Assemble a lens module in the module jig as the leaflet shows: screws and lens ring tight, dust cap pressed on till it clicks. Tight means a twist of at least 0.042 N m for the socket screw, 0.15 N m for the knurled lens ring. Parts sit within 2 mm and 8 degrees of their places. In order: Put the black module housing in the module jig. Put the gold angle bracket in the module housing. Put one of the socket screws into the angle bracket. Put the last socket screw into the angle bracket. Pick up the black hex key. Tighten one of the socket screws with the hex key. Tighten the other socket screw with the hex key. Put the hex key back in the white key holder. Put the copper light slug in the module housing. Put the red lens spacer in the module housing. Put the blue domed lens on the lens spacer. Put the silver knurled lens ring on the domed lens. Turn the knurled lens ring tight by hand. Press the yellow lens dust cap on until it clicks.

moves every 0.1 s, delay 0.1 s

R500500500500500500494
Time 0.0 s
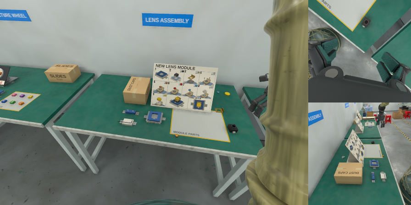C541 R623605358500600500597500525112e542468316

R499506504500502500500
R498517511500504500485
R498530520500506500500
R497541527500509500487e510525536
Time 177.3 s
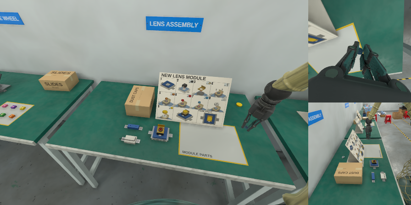C541 R621642364492600502565507424014e619480302

R440499495498515502500e463488518
R436500505498515502500e462491523
R435500507498514503500e462493522
R435499507499514504500
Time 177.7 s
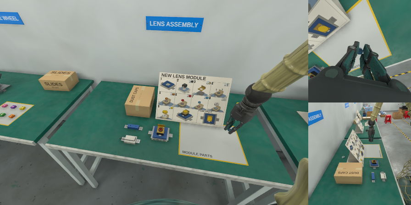C541 R594642364490599502547506412014e601475311

R436499507499514503500
R436500507499514503500
R435500507498514503500
R435499507498514503500
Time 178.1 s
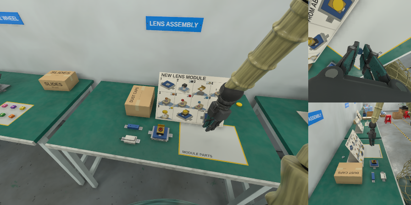C541 R571641366487599502529506404014e587473317

R435499507499514504500
R435500507499514504500
R435500508498514503500e463502510
R435500508498514503500e462503509
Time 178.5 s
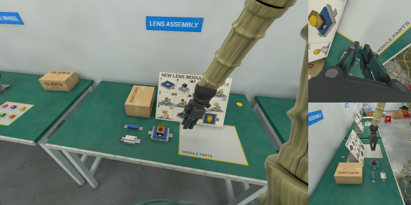C541 R539641370485599503505503400014e562473324

R436501507498514504500e460504508
R440506506498514504500e463508511
R447513505498512503500e469513515
R467519504
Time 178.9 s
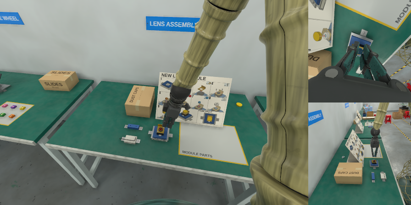C541 R514644373482598503485500401014e544476328

R488521502500502502500
R498514500
hold
hold
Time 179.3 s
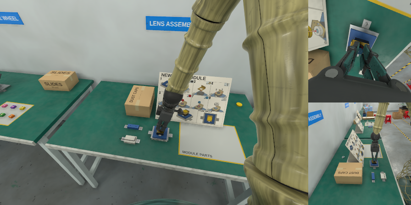C541 R511650373480598503483500401014e544481333

hold
hold
hold
hold
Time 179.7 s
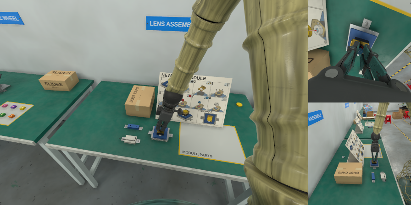C541 R511650373480598503483500401014e544481333

hold
hold
hold
R500501500
R500501501
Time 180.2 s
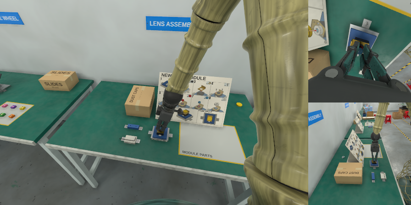C541 R511650373480598503483500401014e544481334

hold
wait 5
R500501499
R500502499
R500503499
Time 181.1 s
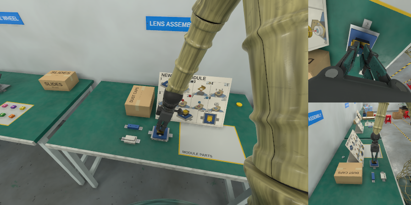C541 R511650373480598503483500401014e544481334

R500504499
R501503499
R502502500500500499500
R501501500499500493500
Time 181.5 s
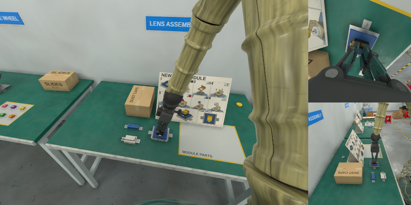C541 R512651373480598503483500401014e544482335

R499500500498500487500e436498484
R496501500498500486500
R496501500498500489500
R499501500499500494500
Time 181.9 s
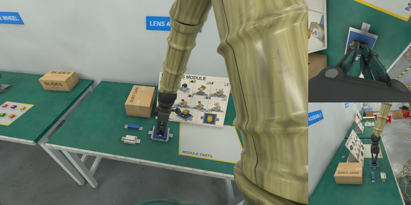C541 R512651373494600501483500401014e525482330

hold
hold
R500500500500500500511
hold
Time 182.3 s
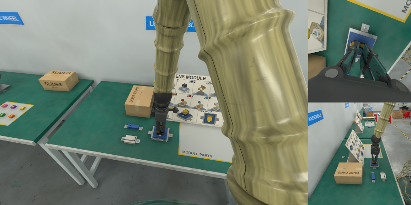C541 R511652373500600500483500401015e516482328

hold
hold
hold
hold
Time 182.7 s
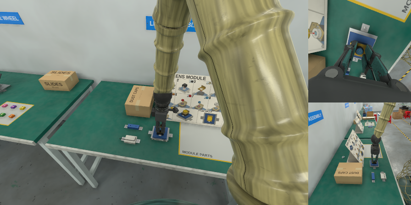C541 R511652373500600500483500401025e516483327

R500487500
R501473503500501500505
R506460511500503499500
R510453521500506499507
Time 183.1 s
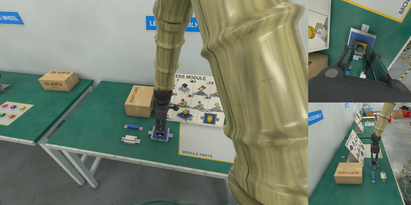C541 R511644374500600500482500402031e516477320

R514451531499509500500
R516453536499510500507
R517454537499510499500e504492489
R516453537499510499506e504494492
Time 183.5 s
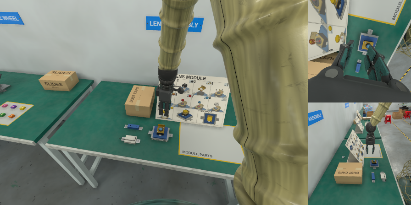C541 R518623388500600499469499405044e518471312

R516452537499510499500
R517453537499510499506
R517454537500510499500
R517455538500510499505
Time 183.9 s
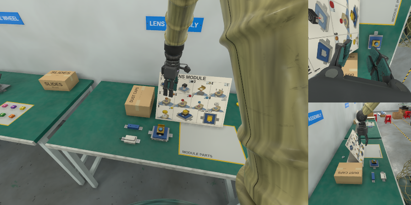C541 R525602404501600498455498411056e519470310

R519460541499511499500
R521467546499511500500
R523480552500511500500
R525490556500511499500e513524541
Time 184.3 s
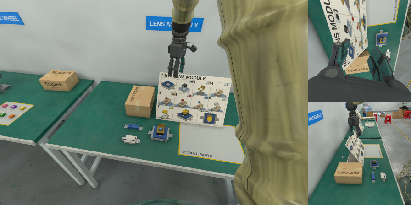C541 R534585422501600496442498419061e522474320

R526497557500510499500
R527501557500510499500
R526506556500511499500
R524513553500511499500
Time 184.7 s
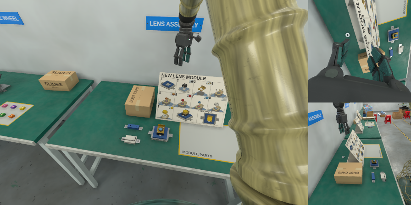C541 R544584443501600495431497428061e527484334

R519531541500512499500
R513548527500512498500
R506558513500512498500
R501562504501511499500
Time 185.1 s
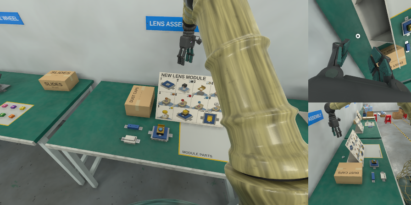C541 R552599462502600493418498443061e531506354

R499564499501510499500
R499563499500510499500
R500563500500510499500
R500563500500509499500
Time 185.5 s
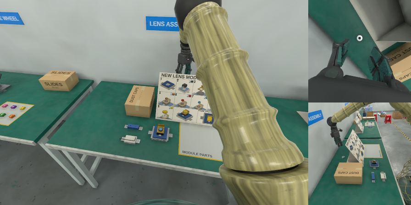C541 R552626462502600492410499457061e528519361

R500559499500506499500
R500554499501504499500
R499541499
R499527499
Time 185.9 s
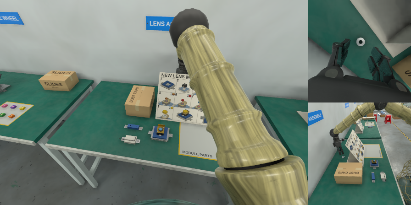C541 R553651462503600492406500465061e527531367

R500512499
hold
hold
hold
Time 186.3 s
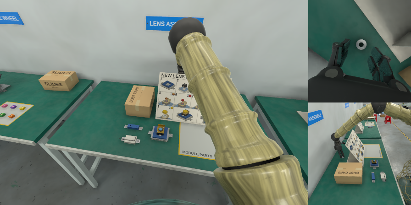C541 R553656462503600493406500465061e527533368

hold
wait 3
R499506501500500500497
R498512501
R499513501500500500496
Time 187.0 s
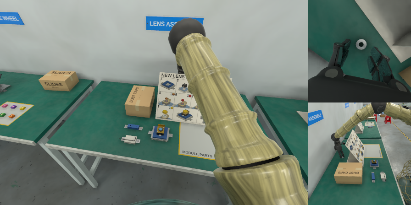C541 R552658463503600492406500465058e527535368

R499510501500500500493
R499506500
R500504500500500500496
R500503500
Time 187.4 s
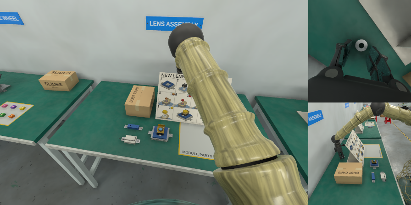C541 R552662463503600492406500465047e527538369

hold
R500501499
R500500499500500500460
R499500500500500500460
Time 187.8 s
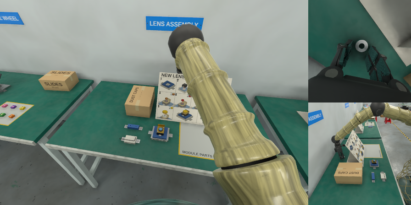C541 R552662463503600492406500465044e527538369

R499500500500500500465
R500500500
hold
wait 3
R500487499
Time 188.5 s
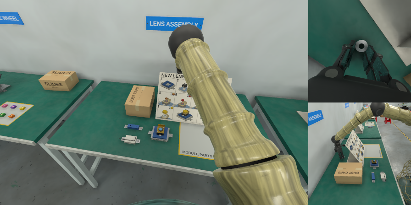C541 R552662463503600492406500465032e527538370

R500473499
R499456500500499500500
R499446500500496500500
R499441500500490500500
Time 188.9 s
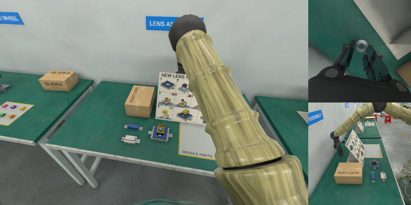C541 R552646463503600493407500462032e527528365

R500440499500484500500e508464485
R500439500500480500500
R501438500500477500500
R500439500499476500500
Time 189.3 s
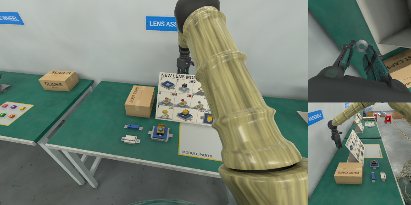C541 R552619463505600495422500437032e530512358

R499439500499475500500
R498440498499474499500
R497442492499474499500
R489453477499472499500
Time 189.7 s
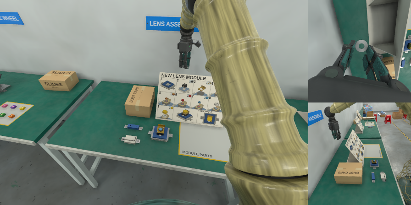C541 R552596462508600496448500415032e533502352

R482467461499470499500
R476482451498471499500
R474493446498474499500
R474500445497476499500e495466458
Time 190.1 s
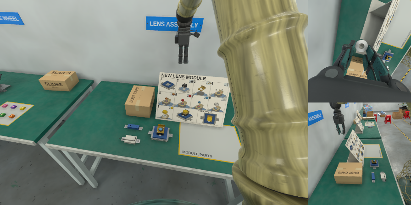C541 R544584445510599498489500401032e532485336

R475502445497476498500e497470459
R475506445497475498500
R475512446497475499500
R476523451497475499500
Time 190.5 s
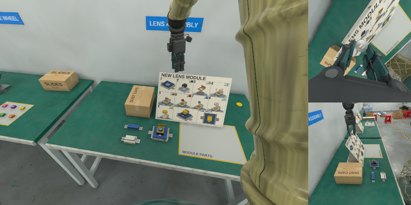C541 R532587418514599500531496405032e529469314

R479534456497475498500
R481541460496475498500
R482544462496476498500e501500501
R482544463497476499500
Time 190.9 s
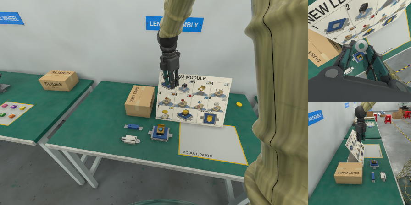C541 R524601402516599501560491421032e528467310

R483544462497476499500
R483544462497476498500
R482544463496476498500
R482543463496476498500
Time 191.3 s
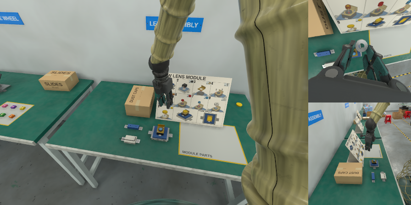C541 R515623384519598503587485453032e523470313

R484544464496477498500
R486544469497480498500
R488543475497485498500e475520517
R493535486498491499500
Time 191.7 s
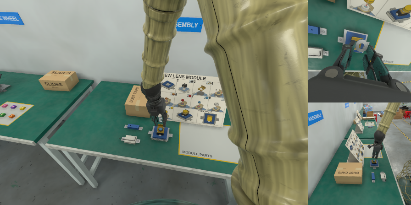C541 R509643370521598504596480481032e512477319

R498524495
R500511500
R500503500
hold
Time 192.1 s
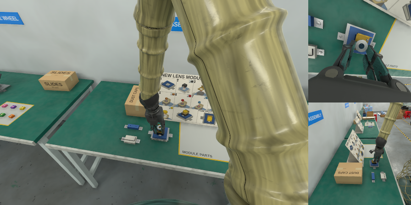C541 R508649369521598504597480484032e508482322

hold
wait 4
R500501500
R500503500
R500503500
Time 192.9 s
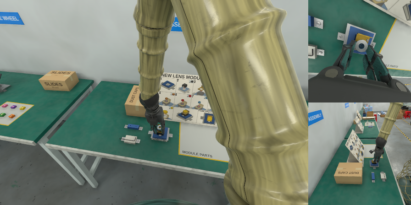C541 R508650369521598504597480484032e508482323

R500502500
R502501499
R503500499501500501500
R503500499501500504500
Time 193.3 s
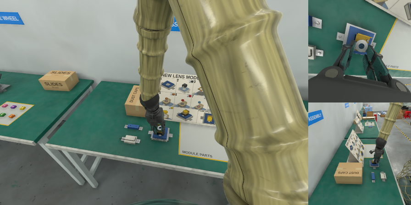C541 R509651369521598505597480484032e508482323

R502500499501500507500
R503501500501500509500
R502501500502500510500
R501501500502500509500
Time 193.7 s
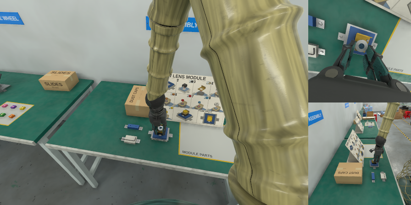C541 R510651369508599507598493484032e519480326

R501501500501500507500
hold
R500500500500500501500
hold
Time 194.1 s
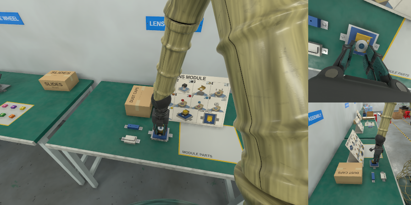C541 R510651369502600508599500484032e526480328

hold
R500501500500500501510
R500501500500500501505
hold
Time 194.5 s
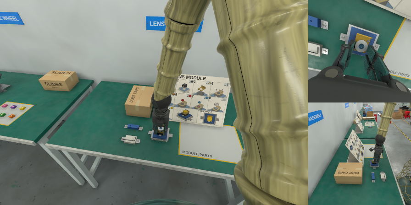C541 R510651369501600508599500484038e526480329

hold
R499499499
hold
hold
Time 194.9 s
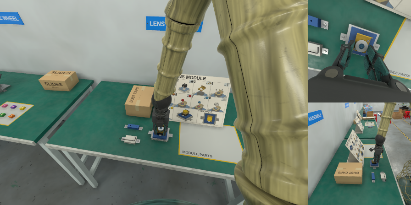C541 R510651369501600508599500484037e527480329

hold
R501499500495495500500
R502498500492488500500
R505499501494479501500
R505500499497471501500
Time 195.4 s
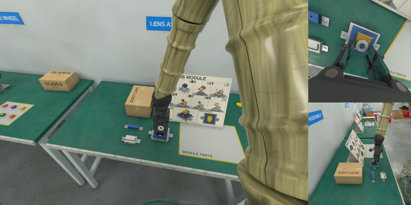C541 R511651369500600501600500497037e538481333

R504500499500466500500
R505500500500466500500
R505500501500470500500e525505507
R504500502500480500463e518504505
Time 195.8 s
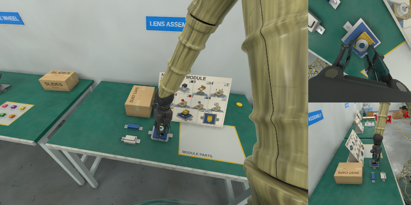C541 R513651369500600500590500545037e550483337

R498500499500511500500e492498498
R492499496500542499500
R489500497500556499500
R489500499500558500500
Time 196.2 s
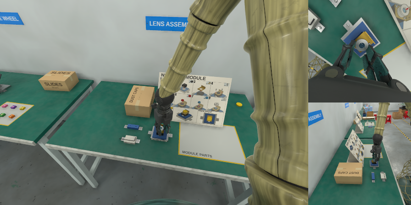C541 R512651368500600500599500517032e539481334

R490500502500558500500e467498490
R491500504500558500500
R492500506501557500500
R494500506501549500510
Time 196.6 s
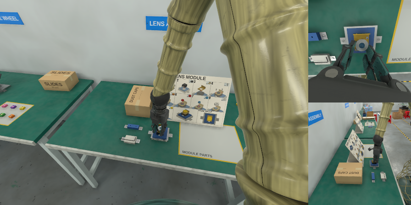C541 R507651369500600499575499434032e524481329

R499499502501509500505
R504499496500465500500
R508500493500445501500
R509500494500442501500e538500511
